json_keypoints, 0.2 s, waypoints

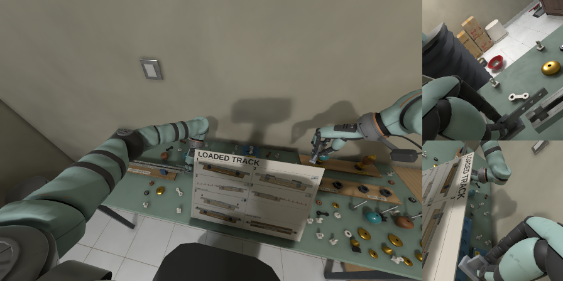R 437 -233 318, 0 0 -100, 50 87 0, 0, tips 13 31 105, 14 44 106, 5 38 53. L 453 196 87, -6 16 -99, 100 5 -5, 0, tips 13 -33 104, 14 -46 105, 5 -38 53. Base. Head 11 41. Camera 115 15 644, 68 15 -71, 20 -98 -2
{"right": {"points": [436.7, -233.1, 438.1, 431.5, -241.4, 318.1, 441.5, -224.1, 318.1], "thumb": [13.2, 31.3, 104.5], "index": [13.9, 44.0, 105.7], "middle": [5.3, 37.6, 52.9]}, "left": {"points": [459.9, 176.6, 205.5, 463.2, 196.4, 86.8, 443.3, 195.4, 87.7], "thumb": [12.9, -33.1, 104.1], "index": [13.7, -46.4, 105.2], "middle": [5.5, -37.8, 52.7]}, "base": [0.0, 0.0, 0.000], "head": [0.199, 0.720]}

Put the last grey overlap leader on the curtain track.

{"right": {"points": [436.8, -232.8, 438.2, 431.7, -241.3, 318.2, 441.7, -224.0, 318.2], "thumb": [14.7, 41.1, 101.5], "index": [15.7, 35.2, 102.0], "middle": [5.3, 37.7, 52.8]}, "left": {"points": [462.2, 182.8, 198.5, 463.7, 198.3, 79.1, 443.8, 196.8, 80.3], "thumb": [13.7, -39.5, 101.7], "index": [15.0, -39.6, 102.5], "middle": [5.4, -37.3, 53.3]}, "base": [0.0, 0.2, 0.000], "head": [0.198, 0.720]}
